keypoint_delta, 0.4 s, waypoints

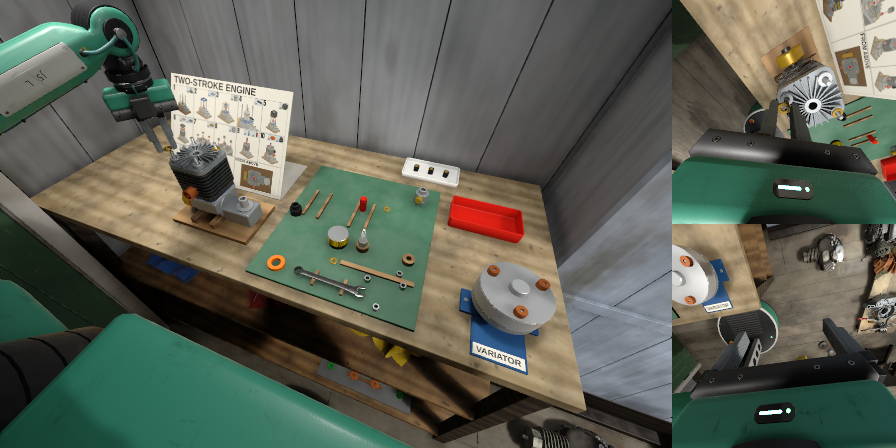R 521 294 82, 0 100 0, 93 0 -37, 110. L -376 312 538, 1 100 0, 88 -1 48, 18. Base. Head 22 46. Camera 548, 0 73 69, 100 0 0

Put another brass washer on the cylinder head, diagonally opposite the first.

R500500500500500500500500500 L503500501493501496504501502 B500500500 E500500
